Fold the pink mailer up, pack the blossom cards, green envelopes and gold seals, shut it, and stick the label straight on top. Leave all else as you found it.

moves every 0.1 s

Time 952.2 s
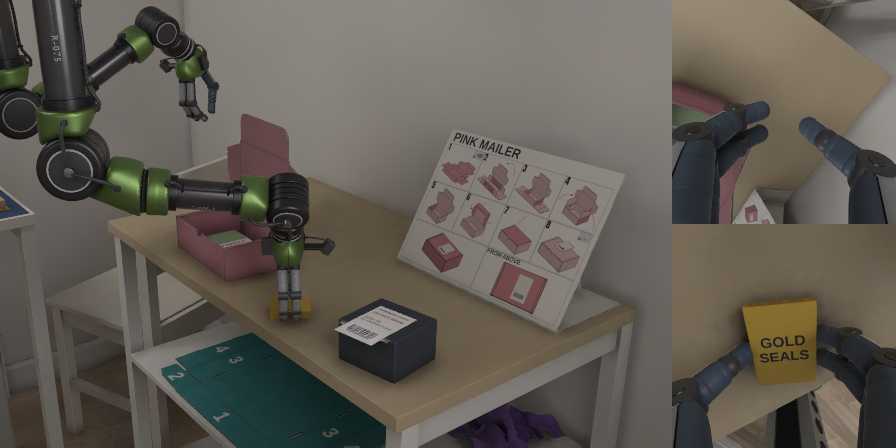C520 R480664591501600500510500401050t500466645i512533646m488533646e399588561 L425603721520597514548478585025t500522645i512480647m488479647e341588654

R499479499t500511498
R500468500
R499462500i500491499m500491499
R499463500
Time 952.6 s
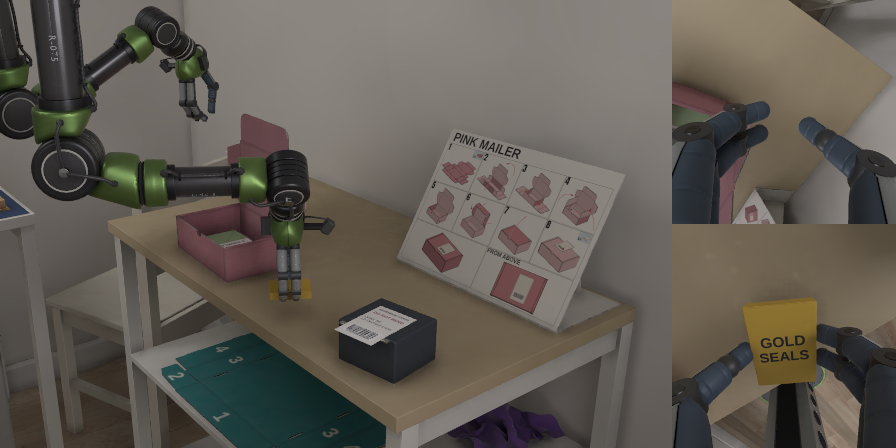C520 R480652591501600500510500401049t500466645i512533646m488533646e397588561 L425603721520597514548478585025t500522645i512480647m488479647e341588654

R499470500
R499482499
hold
hold
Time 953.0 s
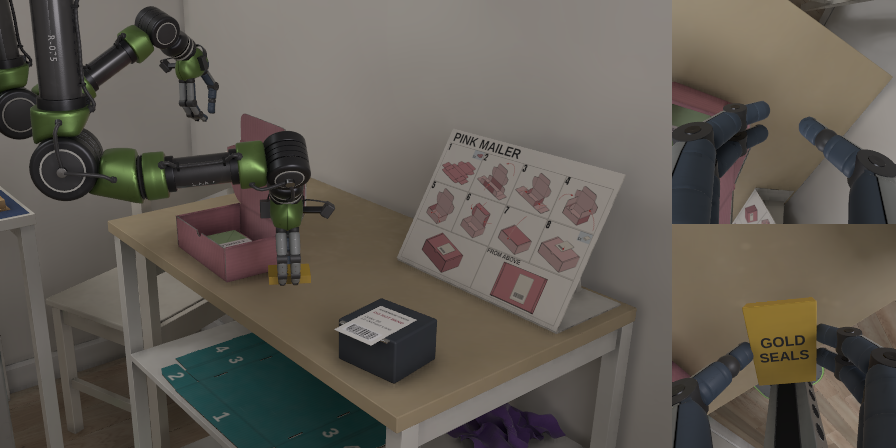C520 R480646591501600500510500401049t500466645i512533647m488533647e396588561 L425603721520597514548478585025t500522645i512480647m488479647e341588654

hold
R491497512
R483493525
R473489539500497500500
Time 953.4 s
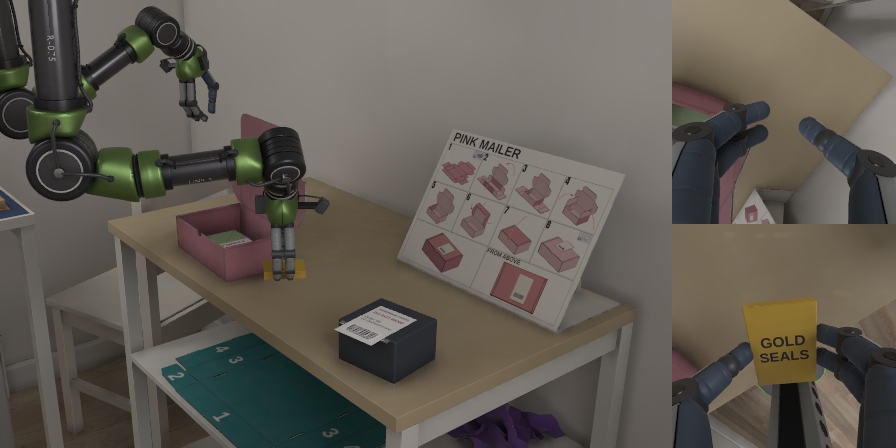C520 R477645597501600500511500401049t500466645i512533647m488533647e394588560 L425603721520597514548478585025t500522645i512480647m488479647e341588654

R468486546500493500500
R464486550500487500500
R463486551501484500500
R464486552501482501500
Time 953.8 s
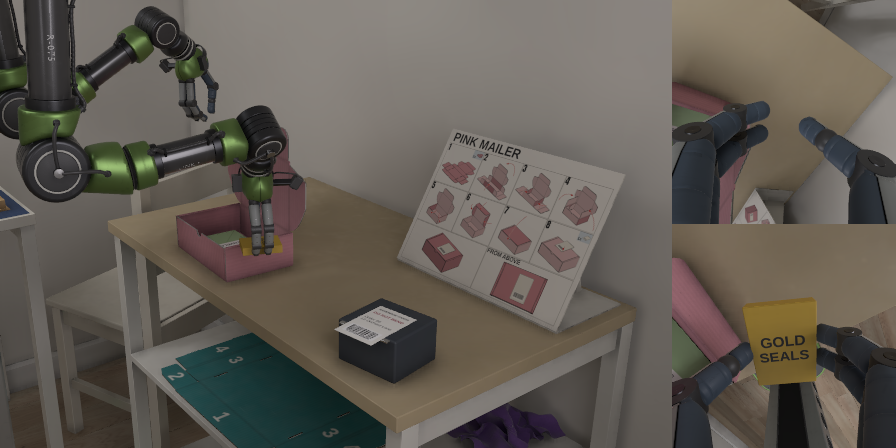C520 R464640615501600499526499403049t500466645i512533647m488533647e392587557 L425603721520597514548478585025t500522645i512480647m488479647e341588654

R464486552501481501500
R466487554501481501500
R468489555501482500500
R471491557501483500500
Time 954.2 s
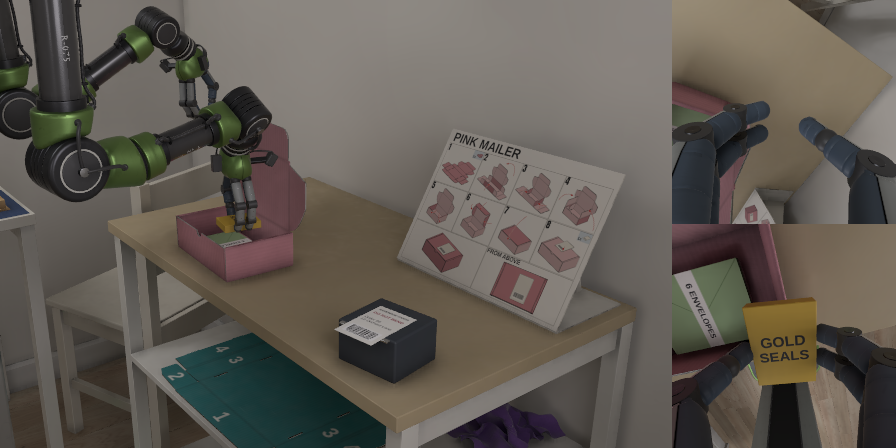C520 R452636634501600500547499412049t500466645i512533647m488533647e397588558 L425603721520597514548478585025t500522645i512480647m488479647e341588654

R474495559501485500500
R478503558501490501500
R482513554
R488523539
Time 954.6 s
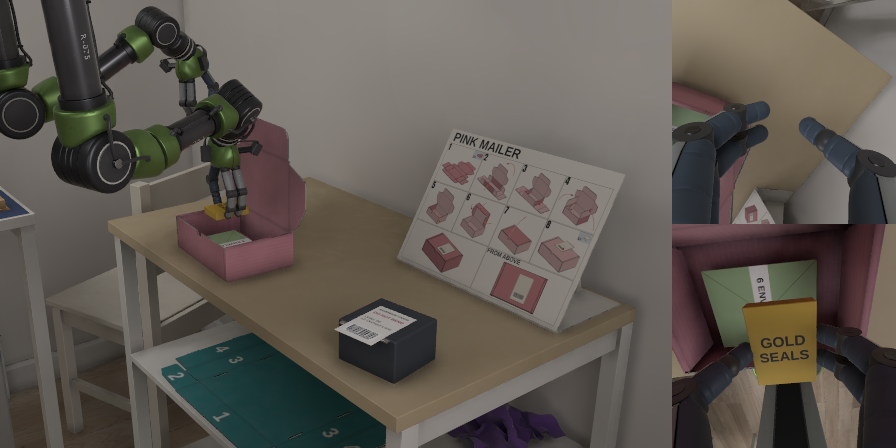C520 R444638654500600500557499418049t500466645i512533647m488533647e405588567 L425603721520597514548478585025t500522645i512480647m488479647e341588654

R494529523
R498530508
R500527501
R500525499
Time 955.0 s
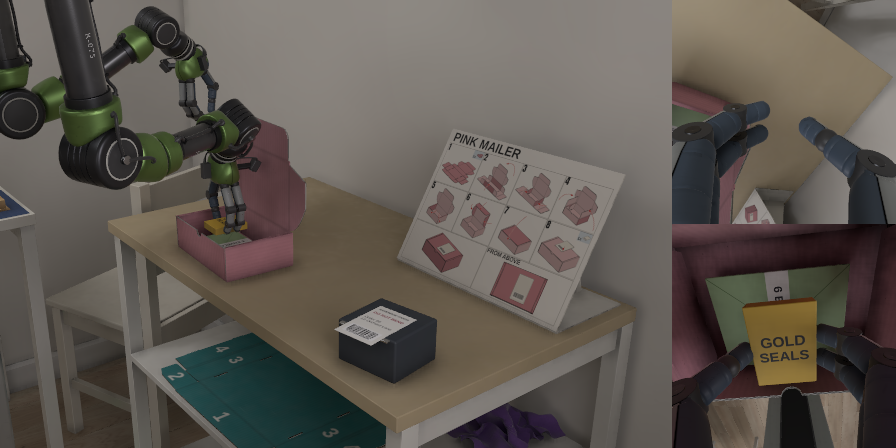C520 R443649658500600500557500418049t500466645i512533647m488533647e407588570 L425603721520597514548478585025t500522645i512480647m488479647e341588654

R500523499
R500521500
R500517500
R500511499
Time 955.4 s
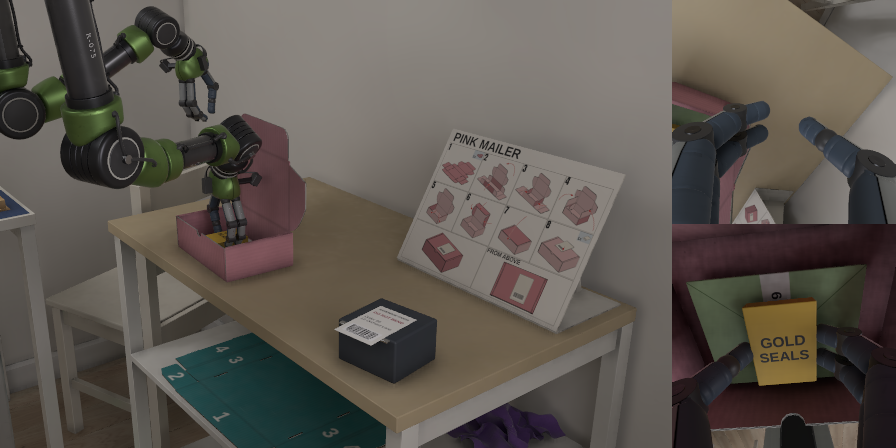C520 R443656658500600500557500418049t500466645i512533647m488533647e407587571 L425603721520597514548478585025t500522645i512480647m488479647e341588654

hold
R499500499
hold
hold
Rt500508499i500493499m500493499
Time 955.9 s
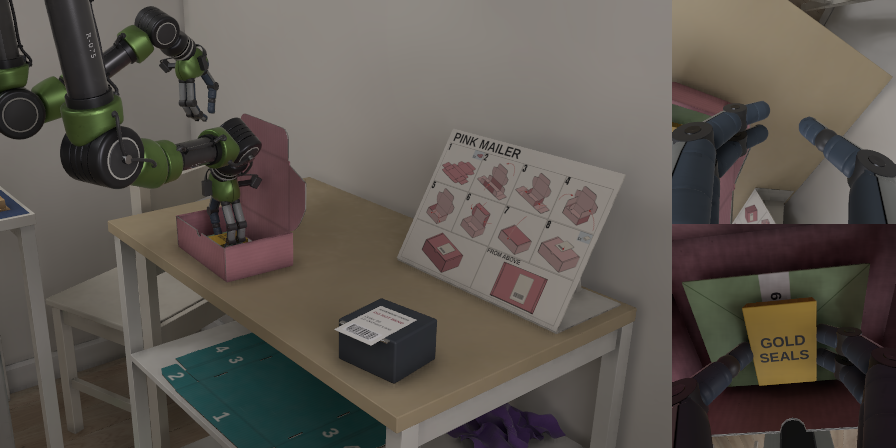C520 R443657658500600500557500418050t500466645i512533647m488533647e407587571 L425603721520597514548478585025t500522645i512480647m488479647e341588654

Rt500503500i500498500m500498500
Rt500499500i500501500m500501500
Rt500498500i500502500m500502500
Rt500497500i500503500m500503500
Rt500496500i500504500m500504500
Rt500491500i500509500m500509500
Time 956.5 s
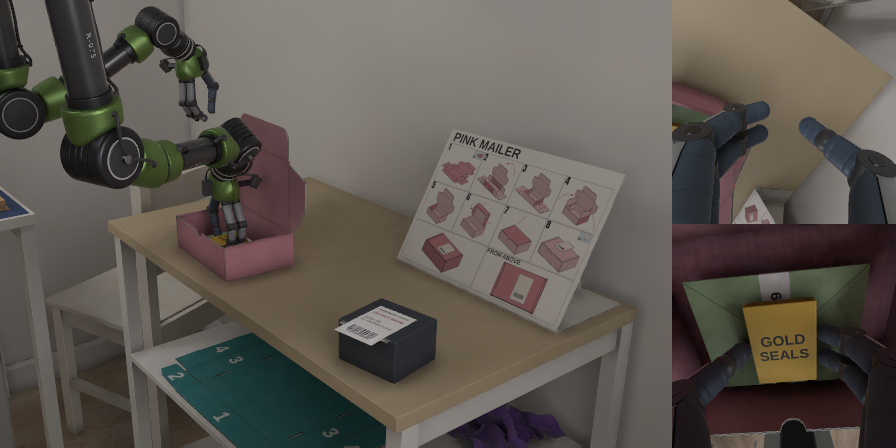C520 R443657658500600500557500418058t500462645i512537647m488537647e407587571 L425603721520597514548478585025t500522645i512480647m488479647e341588654

hold
hold
hold
R500498499
R499492499
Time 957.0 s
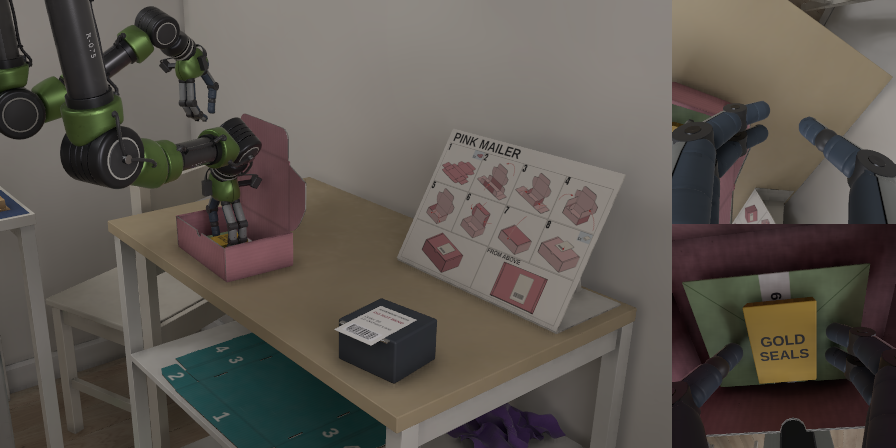C520 R443657658500600500557500418072t500455645i512544647m488544647e407587571 L425603721520597514548478585025t500522645i512480647m488479647e341588654

R499483499
R498474499
R497469498
R497471498
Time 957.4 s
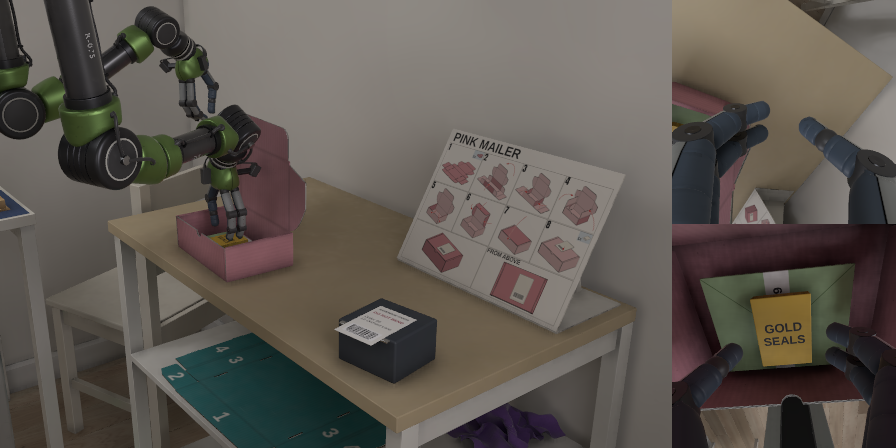C520 R443649658500600501557500418072t500455645i512544647m488544647e406588570 L425603721520597514548478585025t500522645i512480647m488479647e341588654

R498477498
R499486498
R499494499
hold
